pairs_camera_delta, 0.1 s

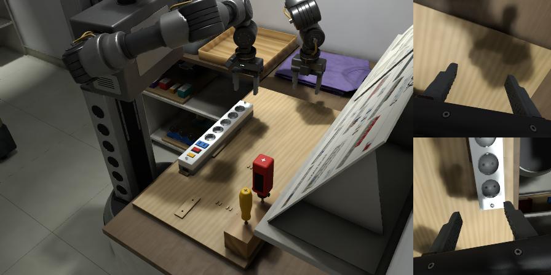R 139 -172 1358, 7 77 64, -86 -27 42, 64. L 364 -182 1410, 7 77 64, 85 28 -44, 72. Base. Camera 1659, -7 -77 -64

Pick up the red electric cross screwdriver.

R: position x=-3 y=-7 z=-62 rotation rx=-0.5 ry=-6.0 rz=-5.0 grip=+4 | L: position x=+0 y=+0 z=+0 | base forward=+0 left=+0 turn_left=+0.0
